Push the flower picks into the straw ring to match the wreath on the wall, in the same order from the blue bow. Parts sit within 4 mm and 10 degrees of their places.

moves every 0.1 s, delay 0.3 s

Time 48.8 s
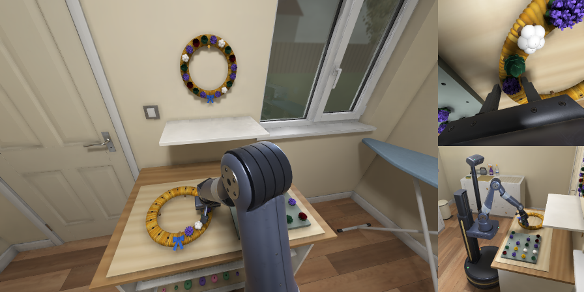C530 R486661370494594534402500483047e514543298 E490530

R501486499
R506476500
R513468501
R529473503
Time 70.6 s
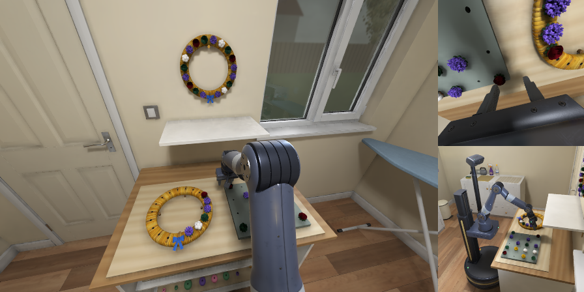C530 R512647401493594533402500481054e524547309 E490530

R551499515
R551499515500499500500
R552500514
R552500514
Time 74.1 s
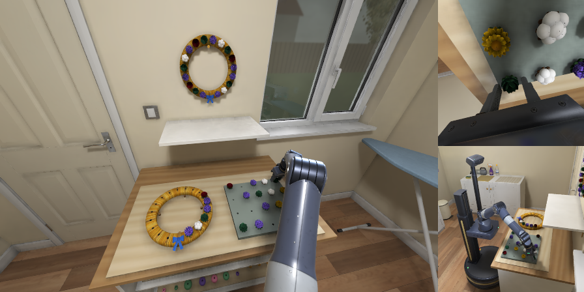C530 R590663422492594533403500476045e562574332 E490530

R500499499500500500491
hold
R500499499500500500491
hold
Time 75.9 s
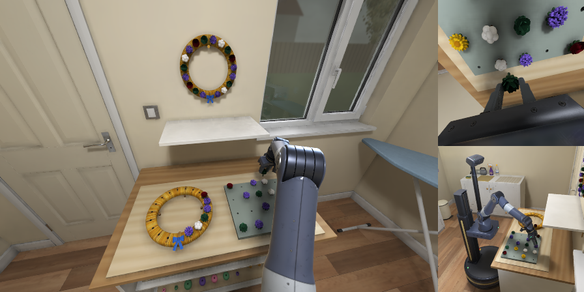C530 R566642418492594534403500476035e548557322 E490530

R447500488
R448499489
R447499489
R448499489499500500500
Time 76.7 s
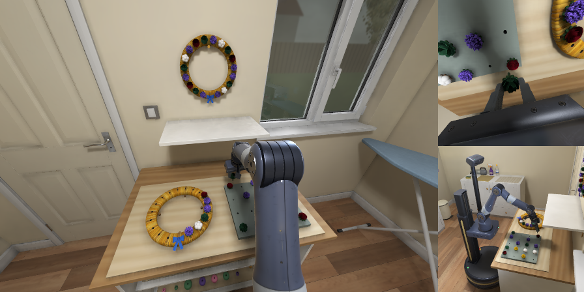C530 R518642408492594533403500477035e529549313 E490530

R448499489
R449500489
R451503489
R459509491
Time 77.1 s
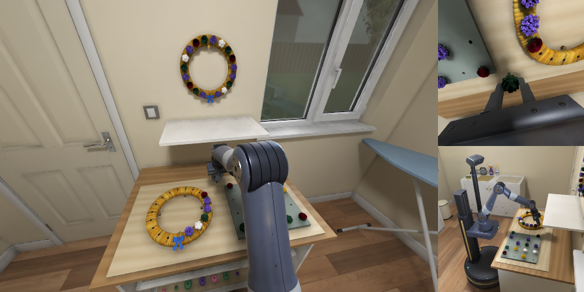C530 R495642404492594533403500476035e520549311 E490530

R471515493
R484515496
R495511498
R500506499
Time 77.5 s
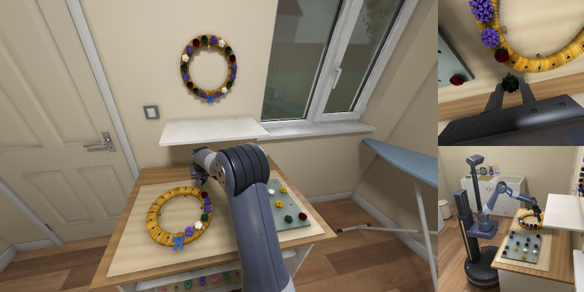C530 R475645400492594533403500476035e511550311 E490530

hold
hold
hold
hold
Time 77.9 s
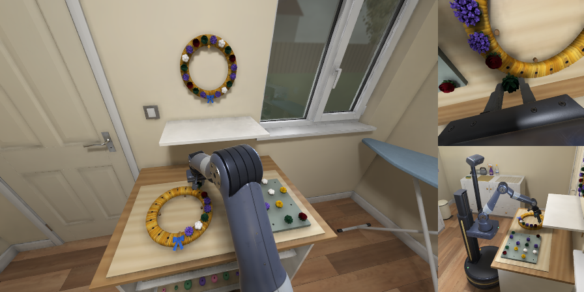C530 R472649400492594533403500476035e508552313 E490530

hold
R502499500
hold
R502499500
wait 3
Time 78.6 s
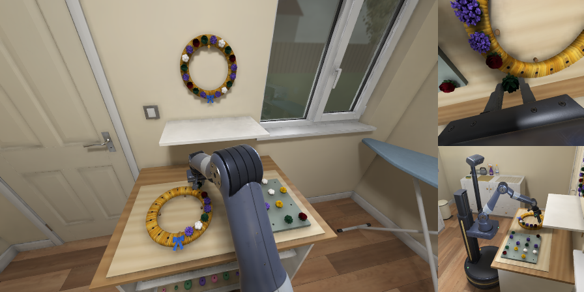C530 R472649400492594533403500476035e508552313 E490530

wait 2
R500506500
R500512501
R500514500
R500512499
R500512499
R501513500
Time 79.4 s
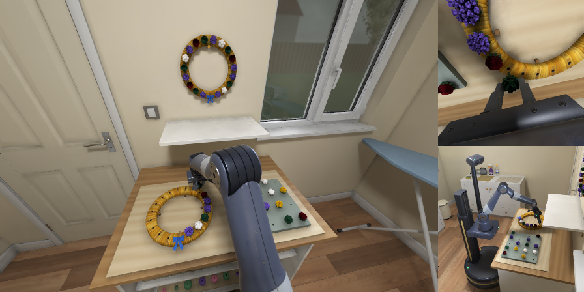C530 R472652400492594533403500476035e508553314 E490530

R501515500
R501519499
R501521498
R501520498
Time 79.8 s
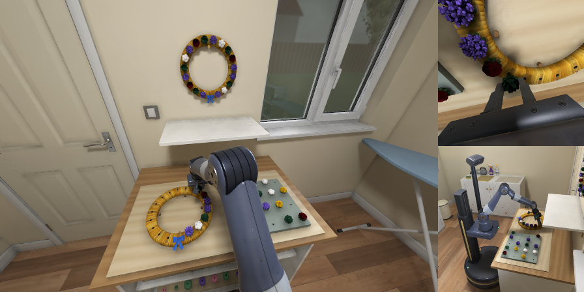C530 R472657400492594533403500476035e507555316 E490530

R501516497
hold
hold
hold
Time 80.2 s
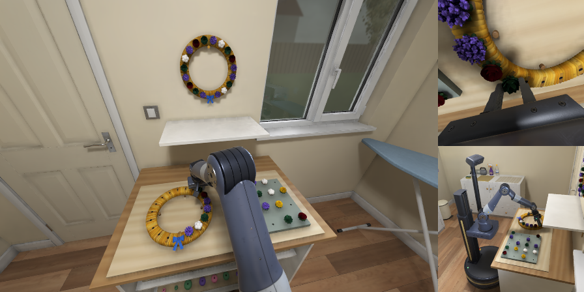C530 R472661401491593535403500476035e506557318 E490530

R500504498
R500499498498500499512
R500498498
hold
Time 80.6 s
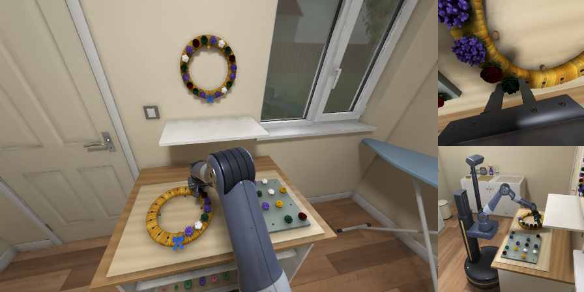C530 R472661401491593535403500476035e506557318 E490530

R501498499
R501497499
R501487499
R501478500
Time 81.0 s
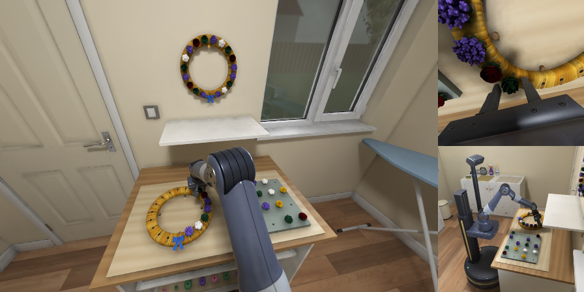C530 R472661400492594533403500476047e506557317 E490530

R501480502
R501489503
R500496502
hold
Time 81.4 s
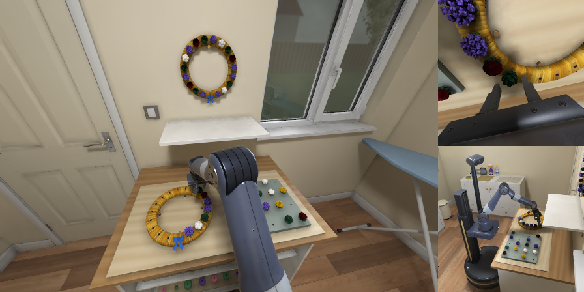C530 R472655400492594533403500476047e507555316 E490530

R501499500
R501499500500500500491
hold
R501500499500500500491
R501499499500500501491
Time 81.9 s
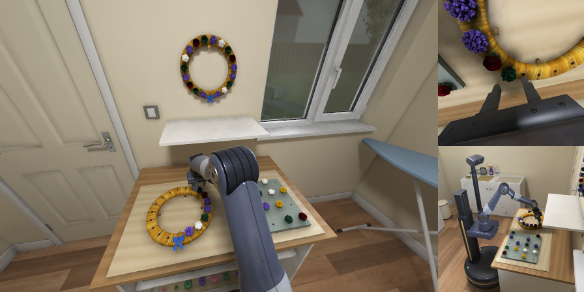C530 R472653401492594533403500476047e507555315 E490530

R501499499500500501491
R501499499500500500491
R501500499500500500491
R501499500500500500494
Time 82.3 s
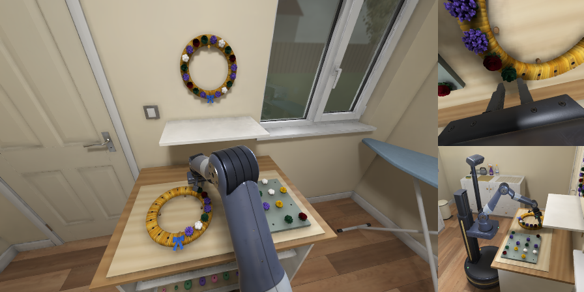C530 R472653401492594533403500476029e507555315 E490530

R501500500
R501502499
R500504499
R500508499
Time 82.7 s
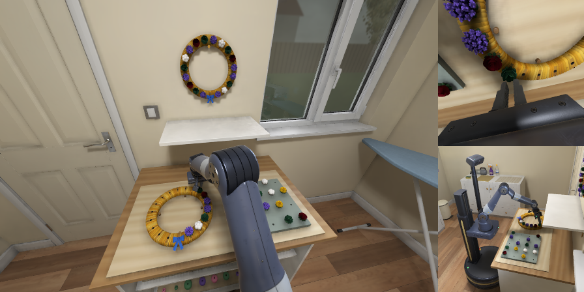C530 R472653401492594533403500476014e508555315 E490530

R501512499
R501514499
R501517499
R501517499
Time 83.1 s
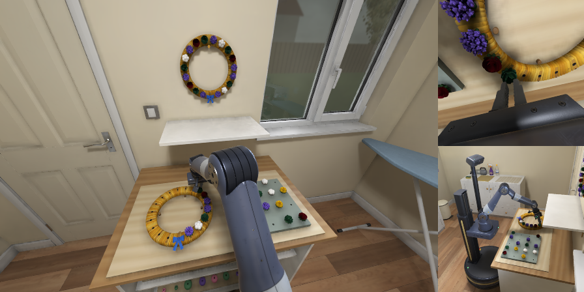C530 R472655401492594533403500476014e507555316 E490530

hold
hold
R501509500
R502501500499500499507
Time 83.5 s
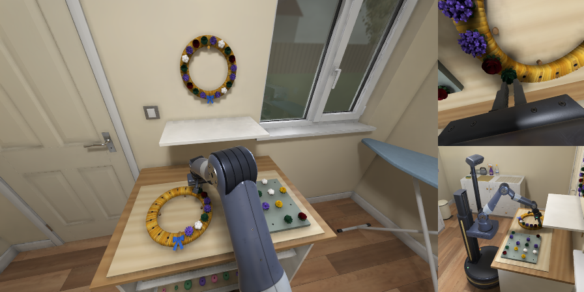C530 R472656402491594534403500476014e507556317 E490530

R507485501499499500500
R515471502500498500512
R530470505500496500500
R543481507500495500509
R553491509500495500500
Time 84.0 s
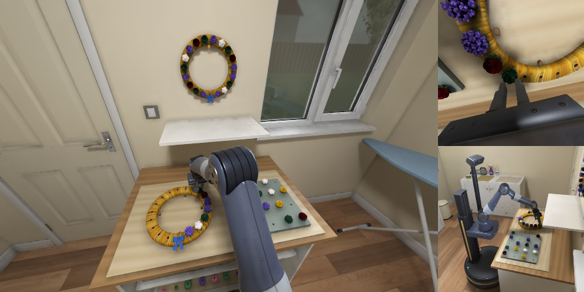C530 R473654401492594533403500476021e508555316 E490530

R555497509500495500509
R555499510500495500500
R554499509501495500508
R552500509501495500500
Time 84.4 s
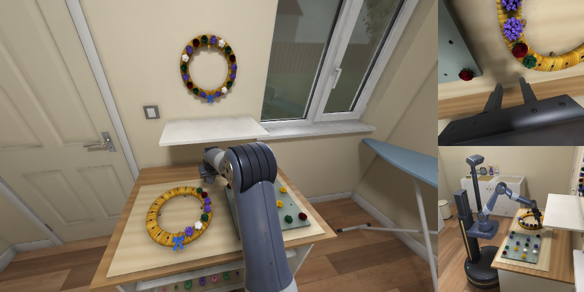C530 R490645404490594532405500469037e517550313 E490530

R554500509500495500500
R554500509500495500500
R553499509500495500500
R554499509500495500500
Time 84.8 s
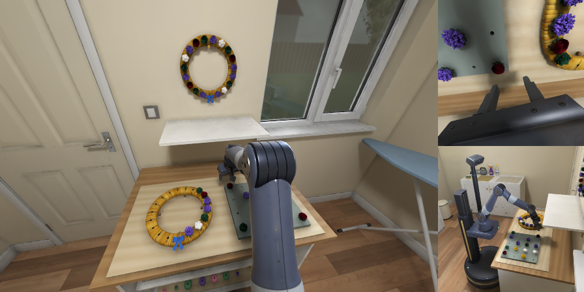C530 R513645408487594532407500462054e527550315 E490530

R553499510500495500500
R553500509500495499500
R554501509501495499500
R551502509501495500500
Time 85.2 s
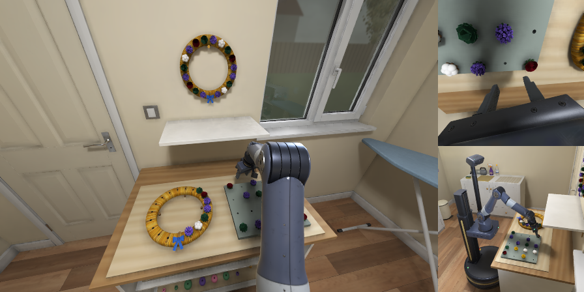C530 R536645412484594530411499455054e537553319 E490530

R550506509500496500500
R538514506500496500500
R526521504500497500500
R512519502
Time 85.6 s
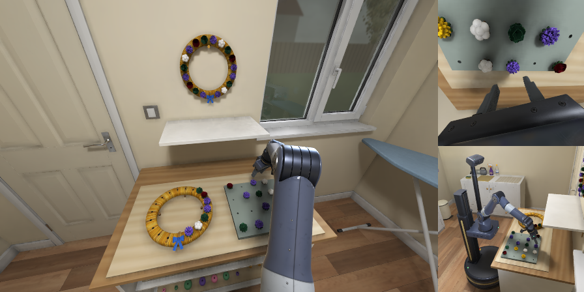C530 R557646416482594530414500449054e548559324 E490530

R504513500
R500506499501500499500
hold
hold
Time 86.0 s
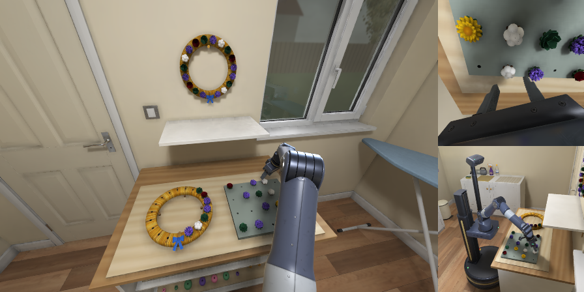C530 R571654419480594528417499445054e555566328 E490530

hold
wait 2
R499499499
hold
hold
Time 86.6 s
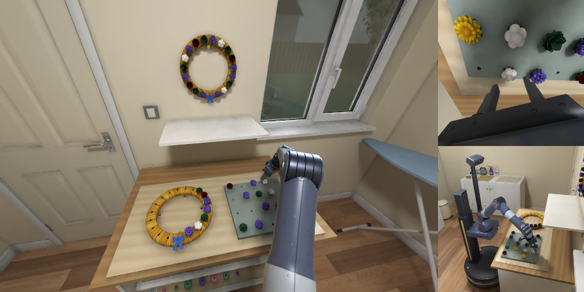C530 R572655419481594529417500445054e555566329 E490530

hold
R500504499
R500509500
R500513500
R500515499500500500491
R500513499
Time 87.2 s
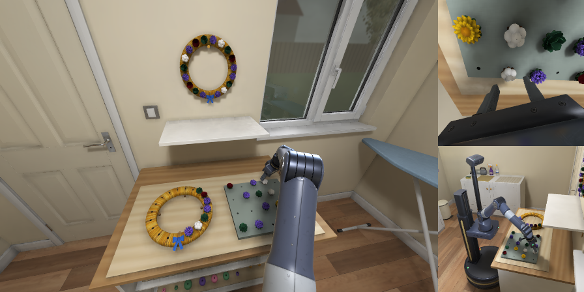C530 R571656419481594529417500445054e555567329 E490530

R500509499
R500505499
hold
hold
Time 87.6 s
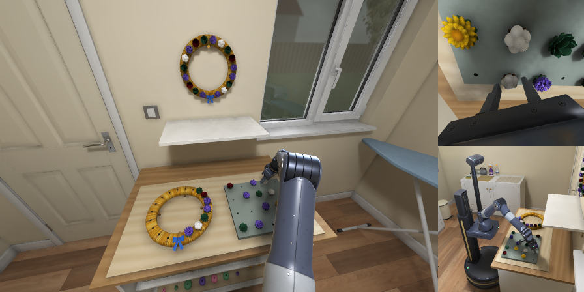C530 R571662419481594528417500445045e556569331 E490530

R500499499500500500460
R500499499500500500460
R500499499500500500460
hold
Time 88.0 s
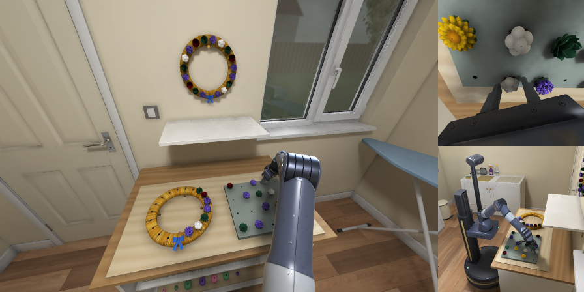C530 R571664419481594528417500445045e556569331 E490530

hold
hold
R500493500
R500484499
R499471499
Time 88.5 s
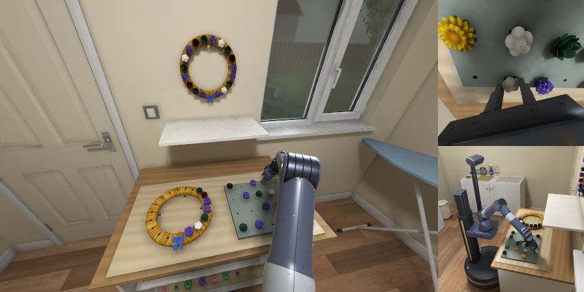C530 R571663419481594528417500445034e556569331 E490530

R496461498
R482458497
R467465495
R455478493
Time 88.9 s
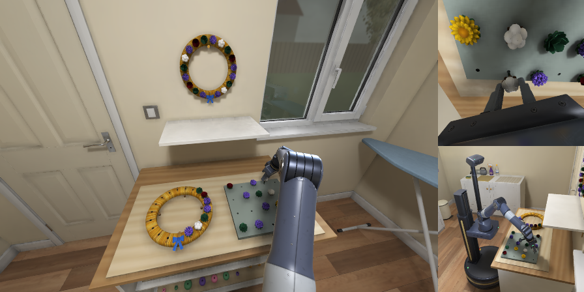C530 R571655419481594528417500445034e555567329 E490530

R449491492
R446498492
R445499491
R446499491
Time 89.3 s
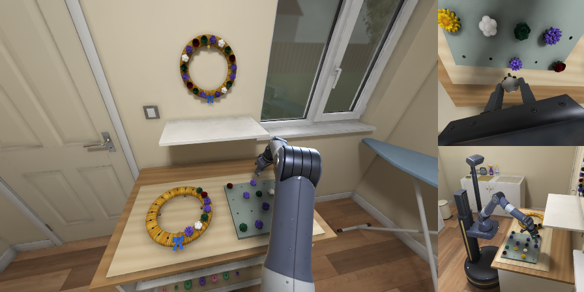C530 R556643417481594529417500445034e548559324 E490530

R445499492
R446499492
R447499492
R446499491
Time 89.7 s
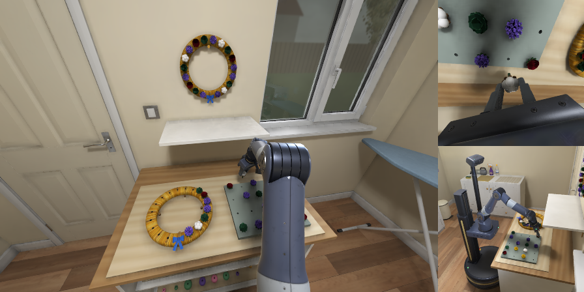C530 R532642414481594529417500445034e538554320 E490530

R447499492
R447499492
R446500492
R447499492
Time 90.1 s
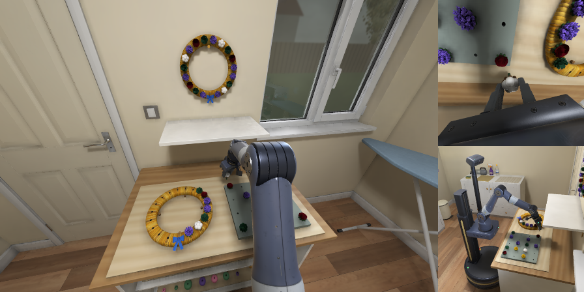C530 R509642411481594529417500445034e528552317 E490530

R446499492
R447500492
R450503492
R459509494
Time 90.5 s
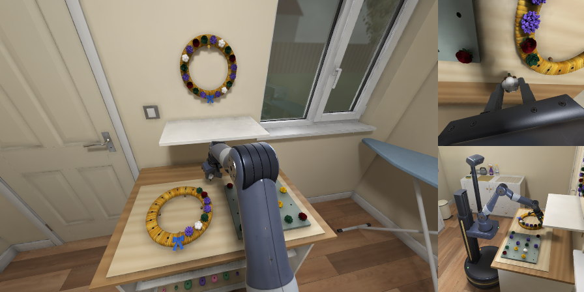C530 R485642408481594529417500445034e518552316 E490530

R470514495
R483515497
R494511498
R500506499
